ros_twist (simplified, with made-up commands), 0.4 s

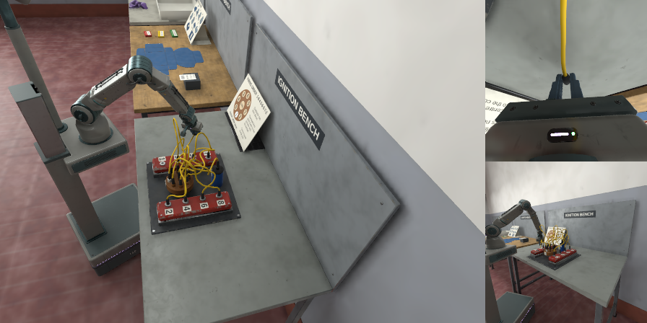R 546 -187 63, 35 22 -91, -53 85 0, 14. Base. Camera -189 -1344 1210, 50 50 -71, 76 -64 9

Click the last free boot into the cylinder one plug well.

twist: {linear: {x: -0.152, y: -0.042, z: 0.156}, angular: {x: -0.46, y: 0.62, z: 0.36}}
gripper: {position: 0.000}
cmd_vel: {linear: {x: 0.000, y: 0.000}, angular: {z: 0.000}}
